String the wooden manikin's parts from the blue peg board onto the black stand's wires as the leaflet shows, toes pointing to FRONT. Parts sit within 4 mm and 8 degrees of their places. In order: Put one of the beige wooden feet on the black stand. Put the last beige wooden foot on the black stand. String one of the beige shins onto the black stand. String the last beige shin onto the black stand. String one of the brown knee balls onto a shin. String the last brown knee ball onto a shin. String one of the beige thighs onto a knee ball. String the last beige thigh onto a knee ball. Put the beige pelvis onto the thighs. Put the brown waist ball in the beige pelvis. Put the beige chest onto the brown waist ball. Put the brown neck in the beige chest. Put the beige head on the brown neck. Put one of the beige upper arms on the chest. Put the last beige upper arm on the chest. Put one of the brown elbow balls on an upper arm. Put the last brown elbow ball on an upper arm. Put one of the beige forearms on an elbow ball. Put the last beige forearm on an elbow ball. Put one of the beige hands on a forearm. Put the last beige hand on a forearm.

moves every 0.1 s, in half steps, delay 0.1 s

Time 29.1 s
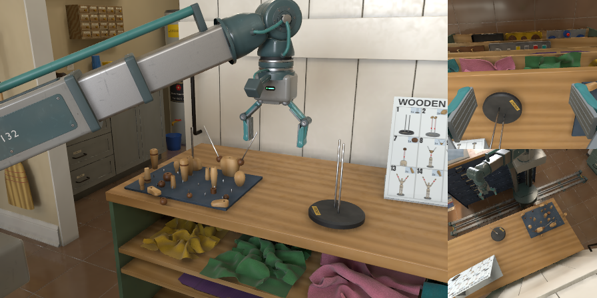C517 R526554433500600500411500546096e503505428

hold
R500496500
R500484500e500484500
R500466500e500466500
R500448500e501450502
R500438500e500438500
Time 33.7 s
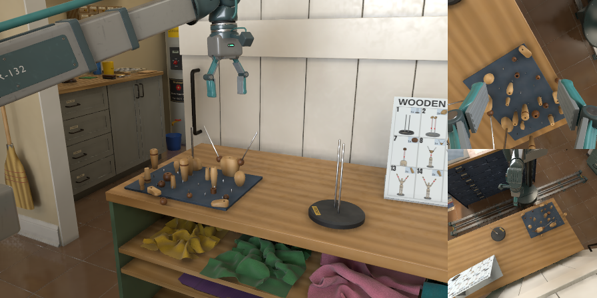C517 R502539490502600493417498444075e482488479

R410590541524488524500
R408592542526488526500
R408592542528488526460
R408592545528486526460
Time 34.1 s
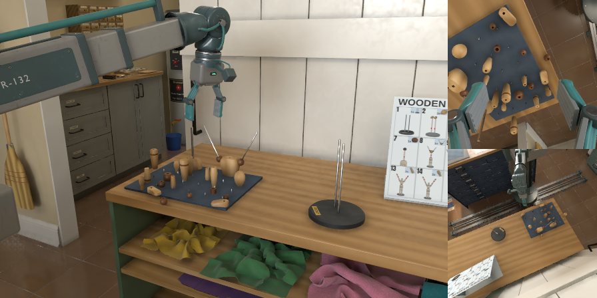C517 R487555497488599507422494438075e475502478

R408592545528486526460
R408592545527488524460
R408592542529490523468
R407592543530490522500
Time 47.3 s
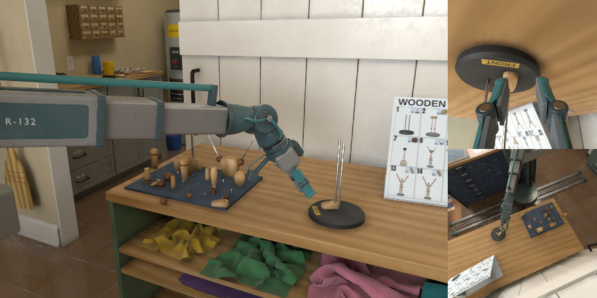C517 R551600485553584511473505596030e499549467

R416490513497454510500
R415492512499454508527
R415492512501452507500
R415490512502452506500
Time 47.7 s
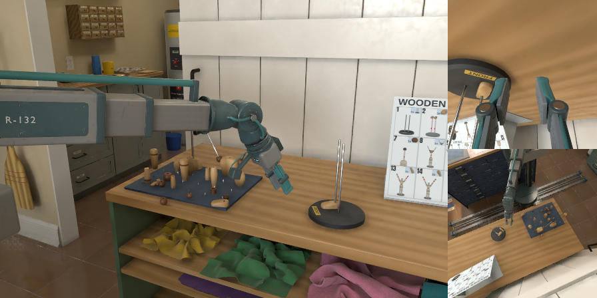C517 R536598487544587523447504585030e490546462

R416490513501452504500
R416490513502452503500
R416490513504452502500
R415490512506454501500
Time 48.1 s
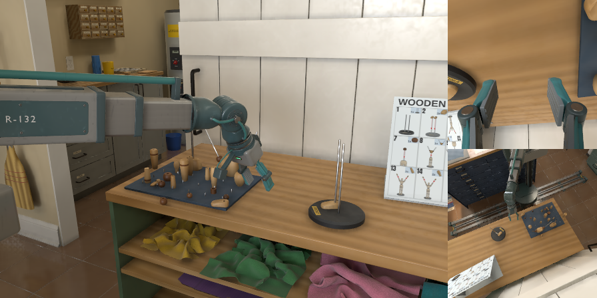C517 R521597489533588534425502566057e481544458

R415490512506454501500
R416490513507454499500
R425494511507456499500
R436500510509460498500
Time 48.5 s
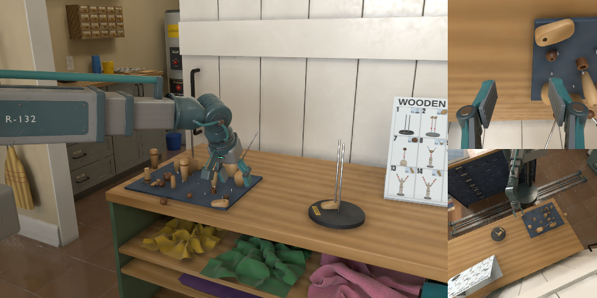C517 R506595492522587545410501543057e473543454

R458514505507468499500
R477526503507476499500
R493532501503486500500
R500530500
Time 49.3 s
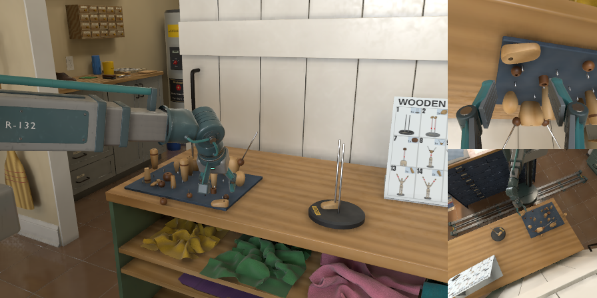C517 R497601493511584553402500520057e470549450

R502518499
R502536499
R503552500500498500500
R501552502
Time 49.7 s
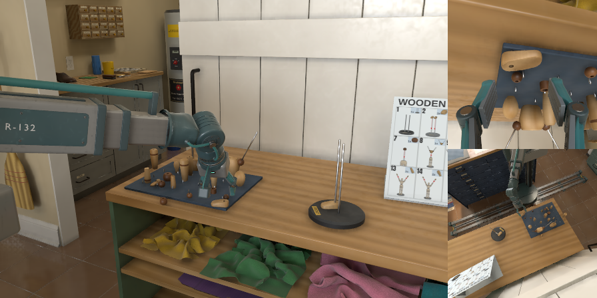C517 R498604493511584553402500520057e470551450

R500538500
R499522498
hold
R500502500
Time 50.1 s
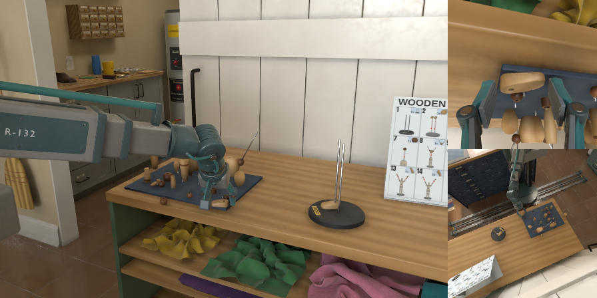C517 R498610493510584554402500519057e471557451

R500500500500500500460
R500500500500500500460
R500500500500500500460
hold
R500500500500500500460
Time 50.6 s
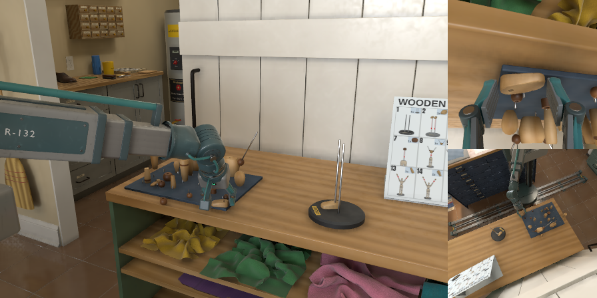C517 R498611493510584554402500519049e471557451

R500500500500500500490
R500500500500500500490
R500500500500500500490
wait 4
R500488500
R504474499
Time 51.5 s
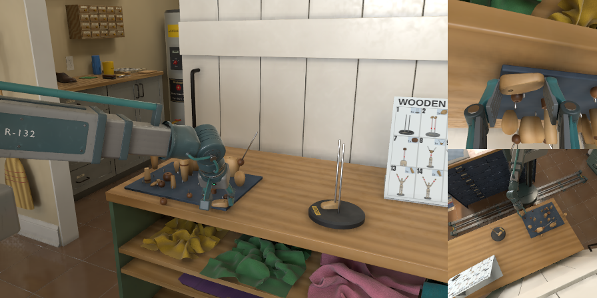C517 R498610493510584554402500519046e471557451

R519462495
R538456490498498501500
R564446485498494501500
R586436480498492501500
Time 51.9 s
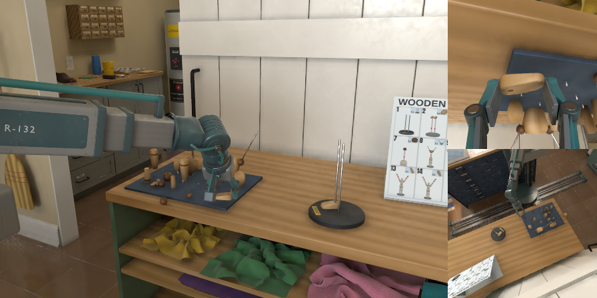C517 R502604492510584553402500519046e473552450

R597428477497490500500
R603424475497492500500
R603424475499492498500
R603424475500492500500
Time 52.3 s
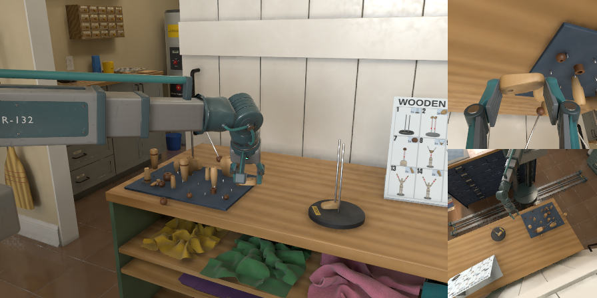C517 R518591488507585552401500513046e489542448

R601424473500490500500
R603422475498490501500
R603422475498490501500
R603422475498492501500
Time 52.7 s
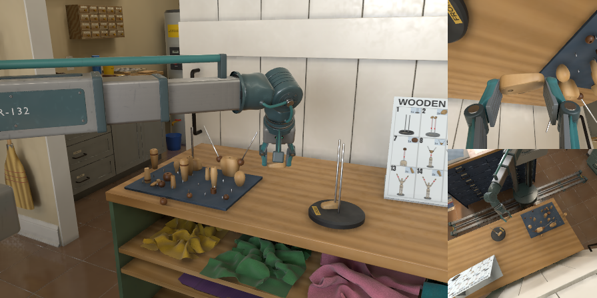C517 R536578483503585552400500507046e508531445

R601424473498492501500
R601424473497492500500
R600424474499492498500
R597428477500492500500
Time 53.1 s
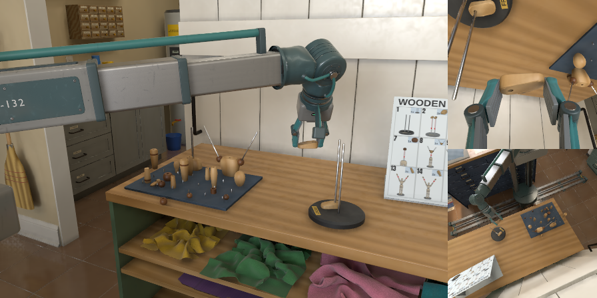C517 R554564479500586551400499502046e528519443

R582440481500492500500
R564458485
R538488490500496500500
R521514494
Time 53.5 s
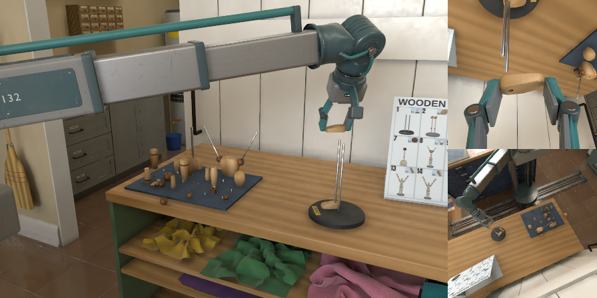C517 R568555475498586551400499498046e544509440

R506530498
R503530500
R500520500
hold
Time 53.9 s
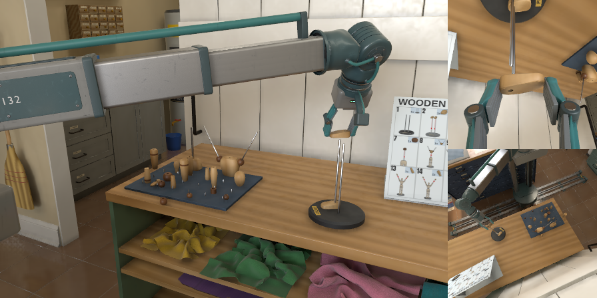C517 R569559475498586551400499497046e546512440

hold
hold
R498508501502500499500
R498516501503498498500
R498520501
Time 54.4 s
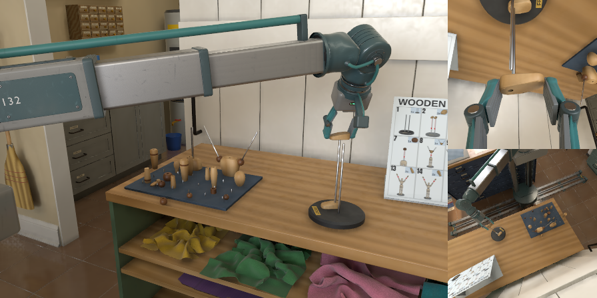C517 R569560475498586551400499497046e546513440

R500518500
R500512500
R500510500
hold
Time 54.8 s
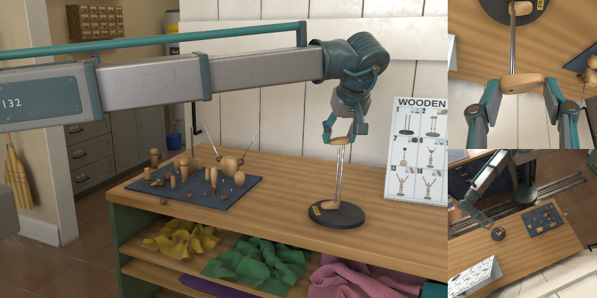C517 R569563475498585552400500497046e546516439

hold
hold
R500518500
R500536500
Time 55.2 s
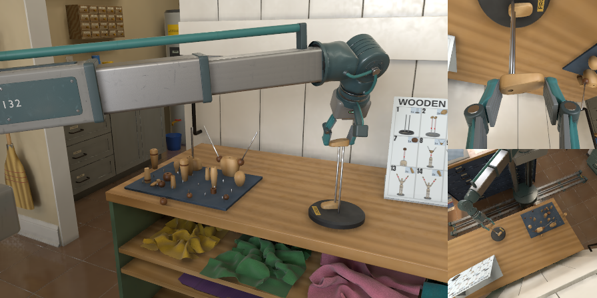C517 R569564475498585552400500497046e546517439

R500560500
R501574502
R501584502
R500588500
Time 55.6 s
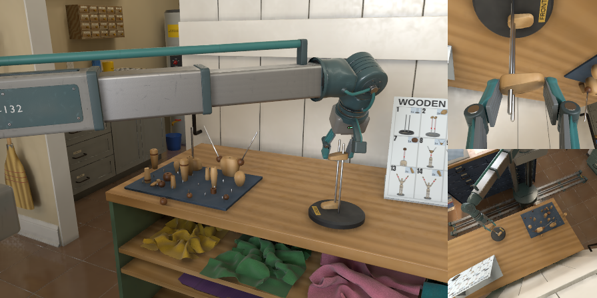C517 R569574475498585552400500497046e546524439

R500586500
R500586500
R500584500
R500586500
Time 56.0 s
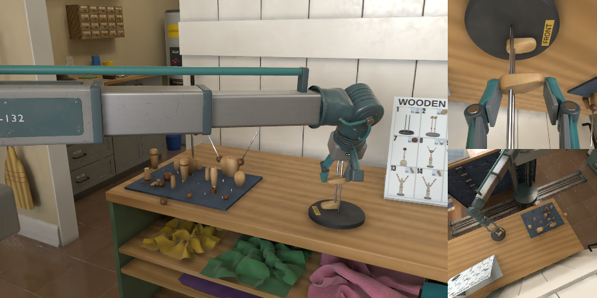C517 R569589475498585553400500496046e546538439

R500586500
R500580500
R500564500
R500546500500502500510
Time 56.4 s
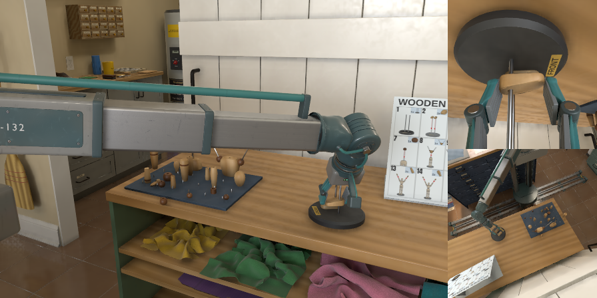C517 R569604475498585553400500496046e546551439

R500526500500500500509
hold
hold
hold
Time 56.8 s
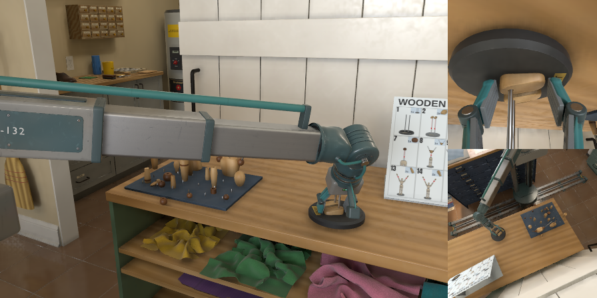C517 R569608475498585553400500497055e546556439

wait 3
R500492484
R499484467
R499472444
R496464434500502500477
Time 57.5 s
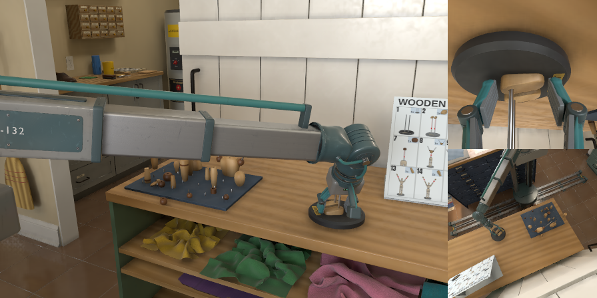C517 R569607473498585553400500497055e546555437

R479466445498508501500
R456472471496514501500
R424480501496522501500
R401484520496528501500
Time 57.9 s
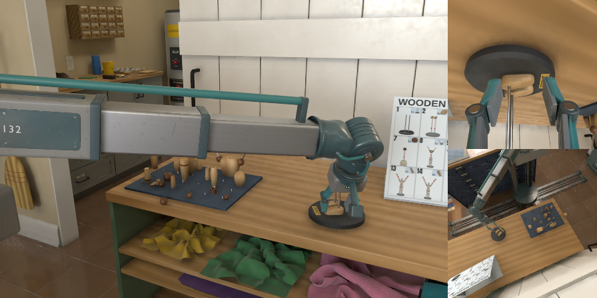C517 R566601464500585552400500500039e542550429

R385484535496534501500
R380484542494536502500
R383482552496538501500
R386482560496538501500
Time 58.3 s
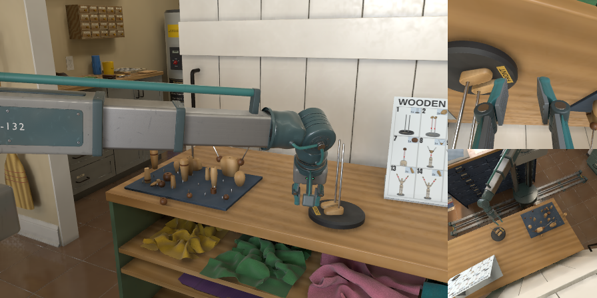C517 R548599468509587549402499519032e519546434

R394482572497538500500
R401480581497538500500
R409480591499538498500
R414480597502538499500
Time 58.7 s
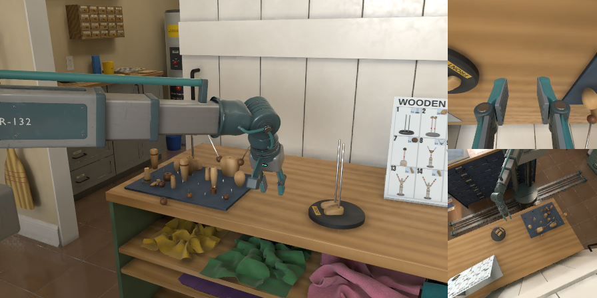C517 R529595480520588543409500541032e495543446

R418480599502538499500
R419480600503536498500
R420480602503536498500
R420480602505536496500
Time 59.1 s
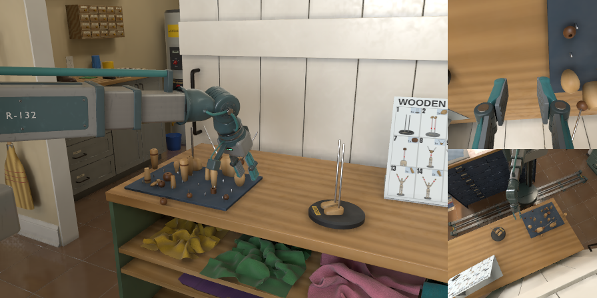C517 R514592497530588537421501561032e476540462

R419480600505538496500
R422480598505536496500
R430482586506532498500
R444490570506526498500
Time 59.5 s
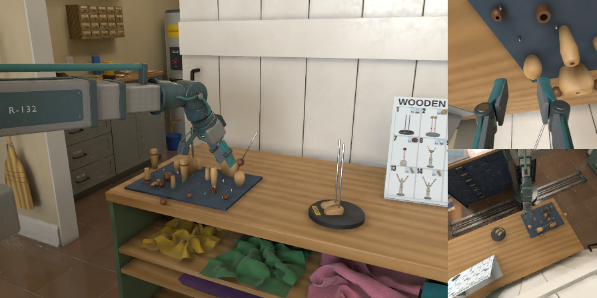C517 R500588515540586532436501577032e459538479

R465508546
R481526525502508499500
R493534511
R497532502
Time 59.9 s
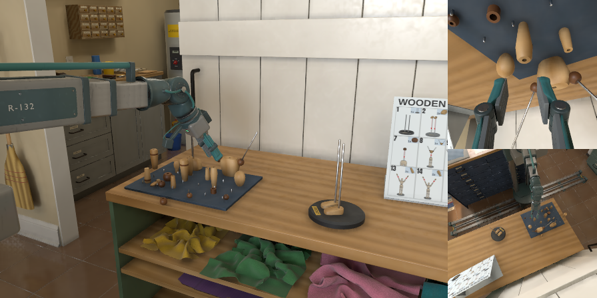C517 R492589524544585529446500584032e451539489

R500520500
hold
R500502500
hold
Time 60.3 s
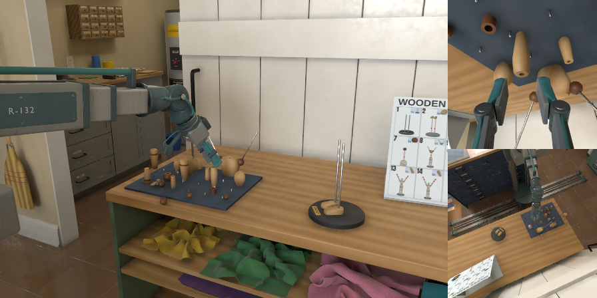C517 R492593525545585528446500584032e451542489

hold
R499518498
R499536498
R499552498
R500554500
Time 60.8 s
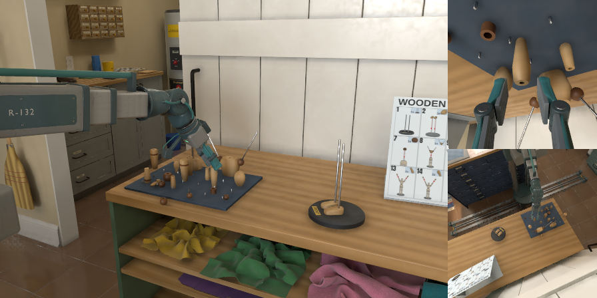C517 R492597524545585528446500584032e451544489

R500540500
R500522500
hold
hold
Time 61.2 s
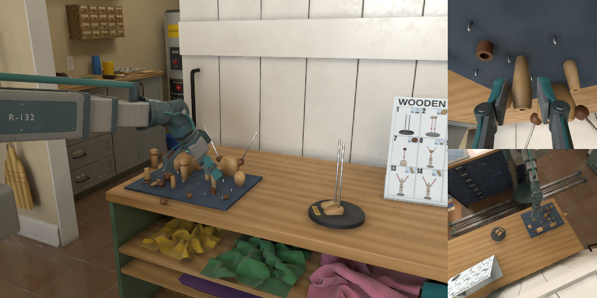C517 R492603524545585528446500584032e451550489

R500500500502500499468
hold
hold
hold
hold
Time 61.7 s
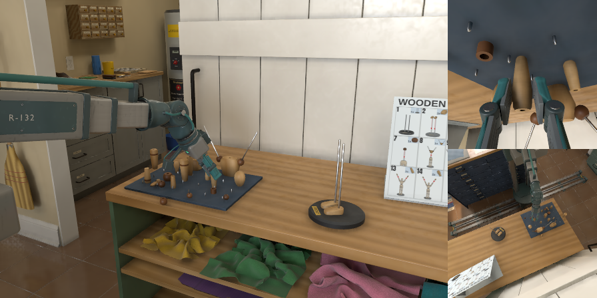C517 R492603524545584529446500584022e450551489

hold
hold
hold
R500488500
R503474498500502503500
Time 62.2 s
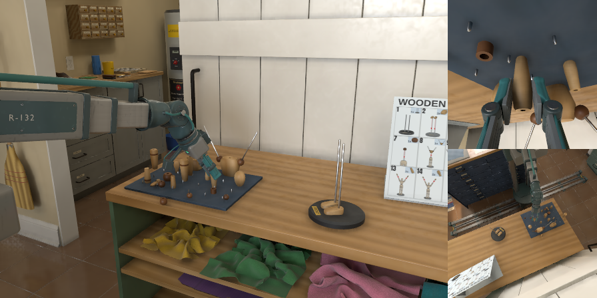C517 R492603524545584529446500584021e451551489

R517466492500508503500
R535464483499516506500
R556460471498528507500
R573450463497536510500
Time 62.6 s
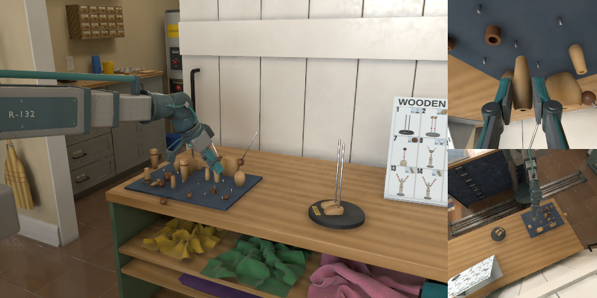C517 R495597523545586526451499587021e453546489

R583444457497542510500
R589440455499544508500
R591440453498546507500
R591440453498546507500
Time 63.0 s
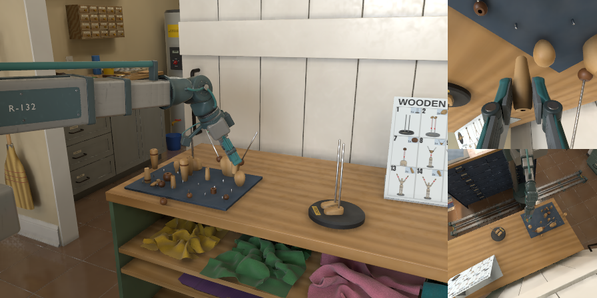C517 R510588515544588514474497597021e465537489

R590440456497546505500
R591440453495544504500
R591438453497544502500
R591438453496546501500
